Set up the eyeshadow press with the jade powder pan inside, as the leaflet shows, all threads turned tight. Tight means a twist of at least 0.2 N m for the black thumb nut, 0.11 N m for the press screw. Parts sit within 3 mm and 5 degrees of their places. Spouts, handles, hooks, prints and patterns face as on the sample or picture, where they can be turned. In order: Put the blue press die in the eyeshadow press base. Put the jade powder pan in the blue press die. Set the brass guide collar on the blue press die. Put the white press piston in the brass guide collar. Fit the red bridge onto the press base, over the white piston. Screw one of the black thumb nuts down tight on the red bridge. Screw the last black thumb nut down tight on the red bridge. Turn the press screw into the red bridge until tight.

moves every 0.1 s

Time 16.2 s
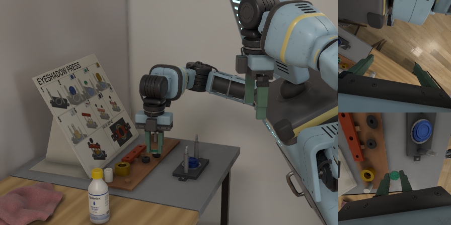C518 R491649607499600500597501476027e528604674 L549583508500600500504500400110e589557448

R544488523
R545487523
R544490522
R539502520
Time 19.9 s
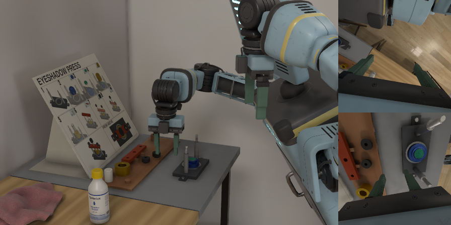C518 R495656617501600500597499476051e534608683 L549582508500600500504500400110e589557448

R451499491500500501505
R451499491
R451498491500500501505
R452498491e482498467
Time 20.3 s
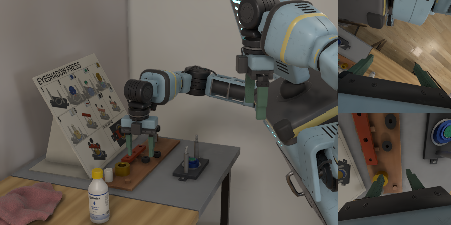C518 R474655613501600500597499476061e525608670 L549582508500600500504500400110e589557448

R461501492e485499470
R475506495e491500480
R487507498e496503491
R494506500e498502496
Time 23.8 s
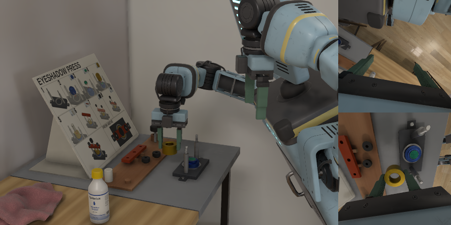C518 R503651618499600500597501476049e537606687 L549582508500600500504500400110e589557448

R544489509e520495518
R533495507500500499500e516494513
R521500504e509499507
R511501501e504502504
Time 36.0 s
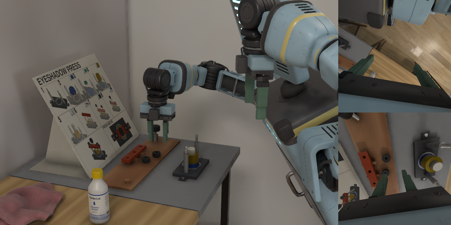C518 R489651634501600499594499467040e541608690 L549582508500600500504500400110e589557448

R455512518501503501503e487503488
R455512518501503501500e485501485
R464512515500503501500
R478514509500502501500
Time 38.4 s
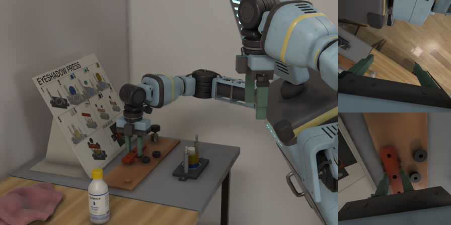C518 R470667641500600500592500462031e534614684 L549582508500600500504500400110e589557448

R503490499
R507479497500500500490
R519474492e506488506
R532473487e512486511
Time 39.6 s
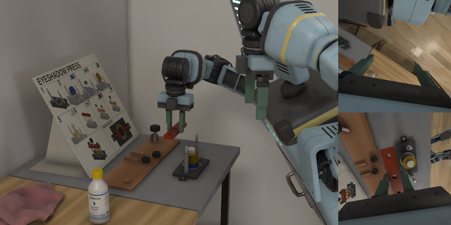C518 R507639626499600500592501462031e543602691 L549583507500600500504500400110e589557448

R509499496
R504500498
hold
hold
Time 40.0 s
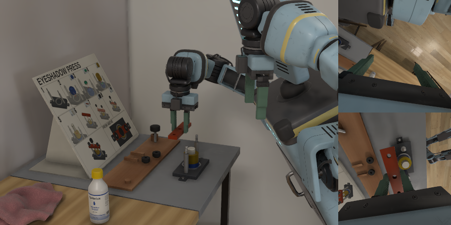C518 R509639625500600500592500462031e544602692 L549582508500600500504500400110e589557448

hold
hold
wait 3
R509503496
R519506493
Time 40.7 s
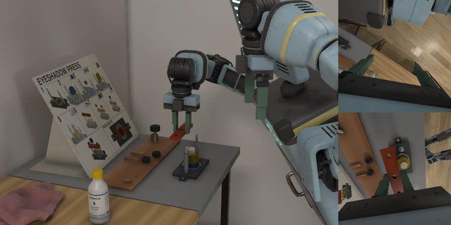C518 R512640624500600500592500462031e544602692 L549582508500600500504500400110e589557448

R522509492
R520510493
R512510495
R504509498
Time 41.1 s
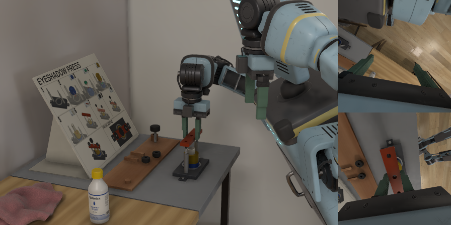C518 R519644621500600500592500462031e544603693 L549582508500600500504500400110e589557448

R501511500
R500513500
R500514500
R500513500
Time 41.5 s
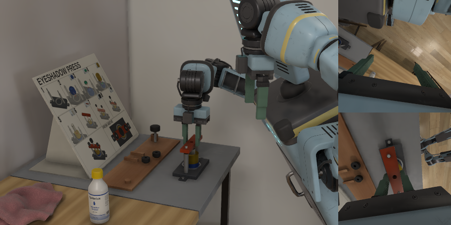C518 R519650621500600500592500462031e544606693 L549582508500600500504500400110e589557448

R500508500
hold
hold
R500500500500500500510
hold
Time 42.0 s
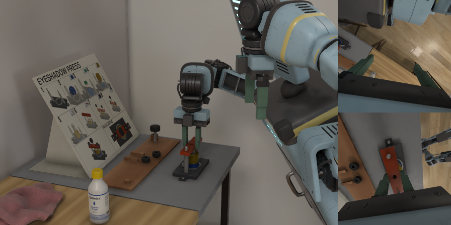C518 R519652621500600500592500462035e544607693 L549582508500600500504500400110e589557448

hold
hold
R500498500
R500489500
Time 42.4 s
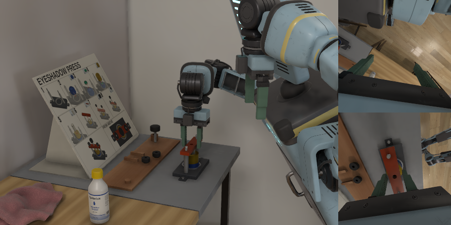C518 R519651621500600500592500462041e544607693 L549582508500600500504500400110e589557448

R497479502500497500500
R488479509500484500500e502492499
R478487516500469500500e504496502
R473501520500460500500
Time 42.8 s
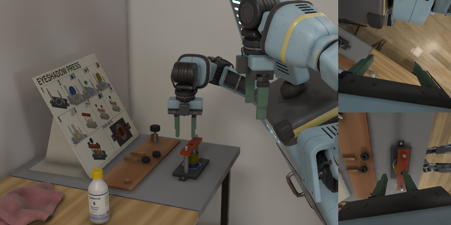C518 R512643626500600500600500493041e545604694 L549582507500600500504500400110e589557448

R470513522500457500500
R470519523500456500500
R470519522500456500500
R470519522500456501500e500509501
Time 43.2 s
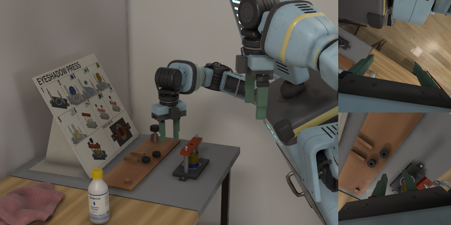C518 R499652636501600500583499556041e546610695 L549582508500600500504500400110e589557448

R470519522500456501500e500505500
R474518519500463501500
R484518512500476501500
R492515506500487501500
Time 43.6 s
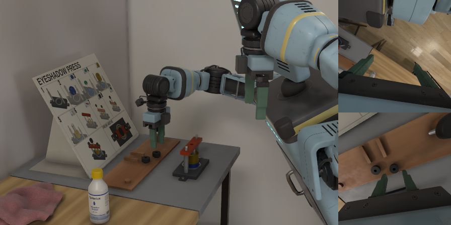C518 R490660643501600500549500587041e546613695 L549583508500600500504500400110e589556448

R496507502
R499502500500499500500
hold
R500500500
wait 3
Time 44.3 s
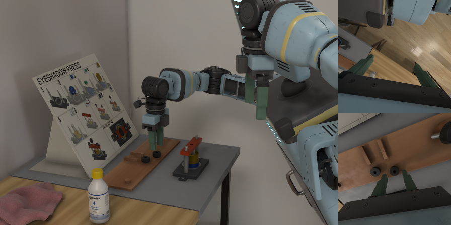C518 R489661643500600500547500588041e545614695 L549582508500600500504500400110e589556448

R500510500
R500519500500499500500
R500521500
R499517500500500500481
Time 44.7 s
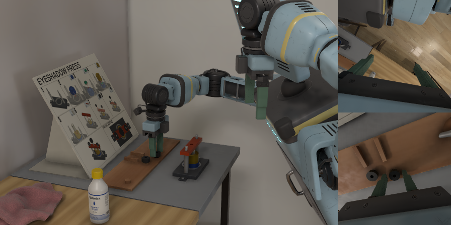C518 R489668643501600500546500589041e546616695 L549582508500600500504500400110e589556448

R500510500
hold
hold
R500499500
R502490499500498500500
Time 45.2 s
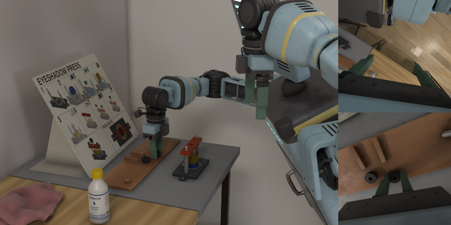C518 R489669643501600500546500589028e546617695 L549582508500600500504500400110e589556448

R505480498500493501490
R516472496500481501500
R528468493500469500500
R534468491500462499500e511488508
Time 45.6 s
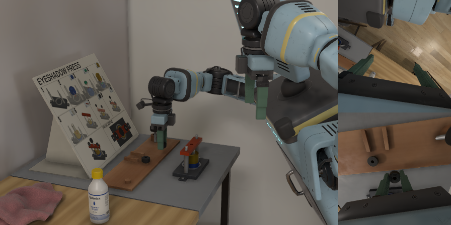C518 R496658641499600500520500598028e548614697 L549582508500600500504500400110e589556448

R536469490500459499500e510486506
R537468490500457499500
R536468490500458500500
R536470491500459499500
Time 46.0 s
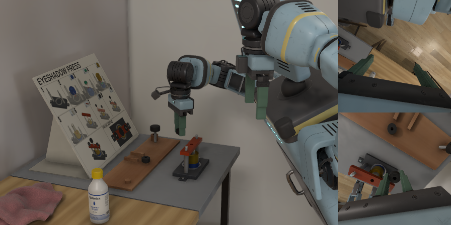C518 R512644637499600500458500591028e552609700 L549582508500600500504500400110e589556447

R534472491500461499500
R525482493500471499500e503492501
R516493496500481499500e502495500
R508498498500490499500e502497501
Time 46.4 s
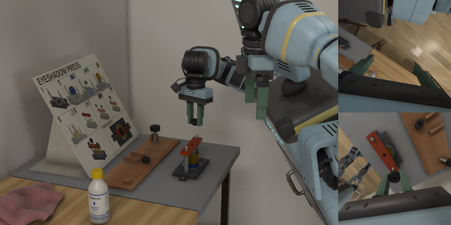C518 R523636634500600500423500563028e554606700 L549582507500600500504500400110e589556447

R503499499500496500500e501499501
hold
hold
hold
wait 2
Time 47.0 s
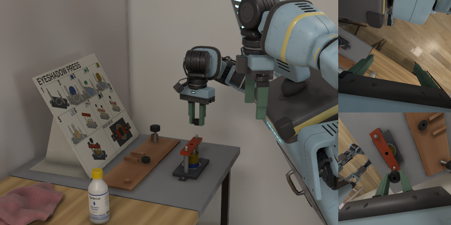C518 R524636634500600500420500561028e554606700 L549582508500600500504500400110e589556447

hold
hold
R500508499
R499517499
R499520500
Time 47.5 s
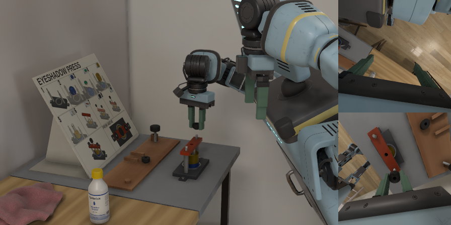C518 R524641634500600500420500561028e554607701 L549582507500600500504500400110e589556447

R500517500
R500512500
R500508500
R500509500
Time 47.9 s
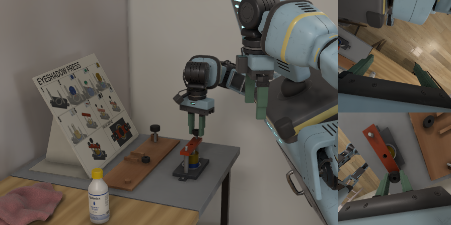C518 R524646634500600500420500561028e555610701 L549582507500600500504500400110e589556447

R500510500
R500506500
hold
hold
R500501500499523500500
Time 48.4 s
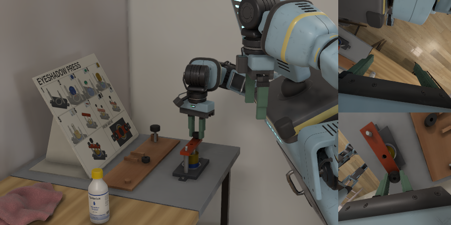C518 R524648634500600501421500561028e555611701 L549582508500600500504500400110e589556447

R500501500500545500500
R500501500500553500500e502496501
R500501500500554500500
R500501500500555500500
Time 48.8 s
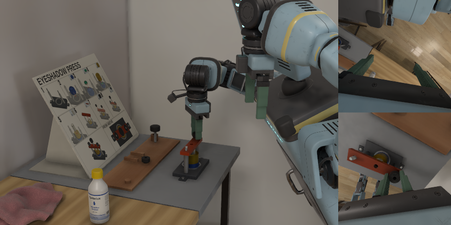C518 R524648634500600500482500598028e556609702 L549582508500600500504500400110e589555447

R500501500500554500500
R500501500500554500500e501496501
R500501499500555500500
R500501499500554500500
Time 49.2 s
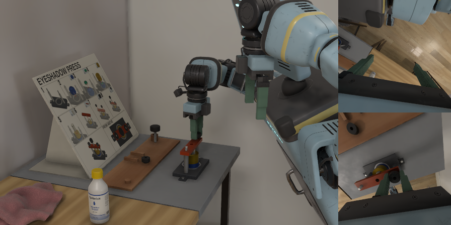C518 R524648634500600500561500580028e556609702 L549583508500600500504500400110e589555447

R500501499500554500500e501496500 Le500501500
R500501499500554500500
R500501499500554500500
R500501499500554500500
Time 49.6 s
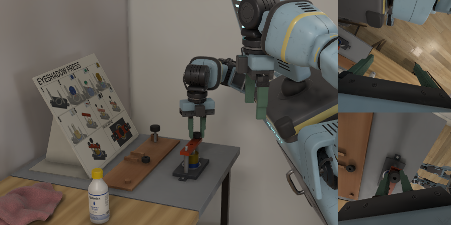C518 R524648634500600500599500510028e557608702 L549582508500600500504500400110e589556447

R500501499500554500500e501497500
R500501499500554500500
R500501499500554499500
R500501499500554499500e501496500
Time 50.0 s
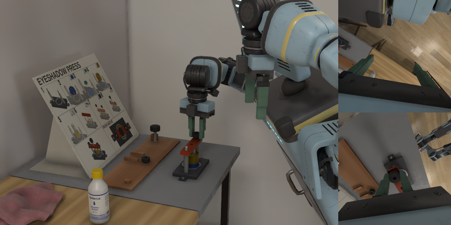C518 R524648634500600500575500434028e557607702 L549582508500600500504500400110e589555447

R500501499500554500500
R499501499500554499500
R499501499500554499500
R499501500500554500500e501497500
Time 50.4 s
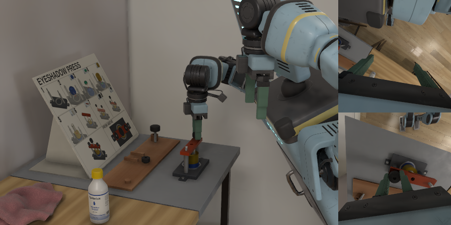C518 R524648634500600500503500400028e557606702 L549582508500600500504500400110e589556448

R499501500500554500500
R499501500500554500500
R499501500500554500500e502496501
R499501500500554500500
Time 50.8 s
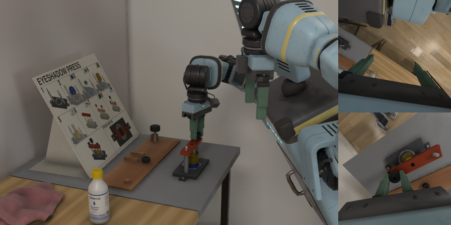C518 R524648634500600500429500429028e558604702 L549582507500600500504500400110e589556447

R500501500500554500500
R500501500500554500500
R500501500500550500511e501497500
R500501500500532500500
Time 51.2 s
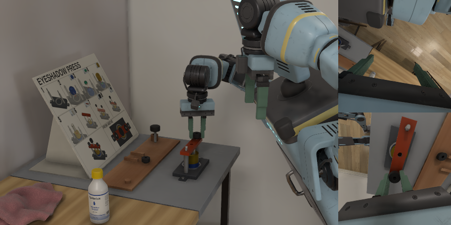C518 R524648634500600500400500501034e558603702 L549582508500600500504500400110e589556448

R500501500500511500500
hold
R500499500500496500500
R500499500500477500500
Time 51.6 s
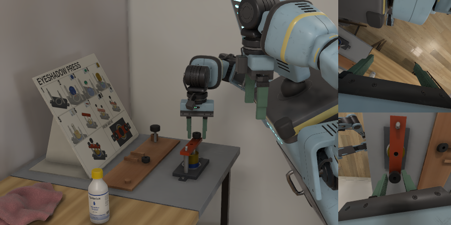C518 R524648634500600500400500509039e558603702 L549582508500600500504500400110e589556447

R500500500500456500500
R500500500500447500500e500500500
R500500500500445500500
R500500500500445500500
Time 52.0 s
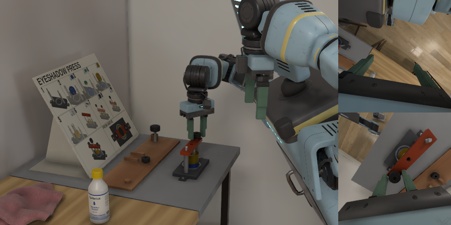C518 R524648634500600500420500440039e558604702 L549582508500600500504500400110e589556447

R500500500500445500500
R500500500500445500500
R500500500500445500500e501500501
R500500500500445500500
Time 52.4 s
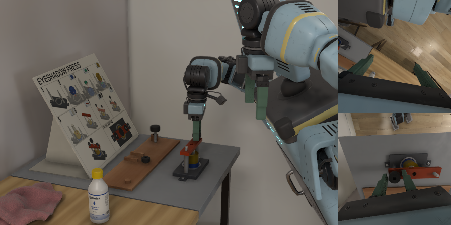C518 R524648634500600500491500400039e557605702 L549583508500600500504500400110e589556447

R500500500500446500500
R499500500500446499500
R499500500500445500500e499502500
R500500500500445500500
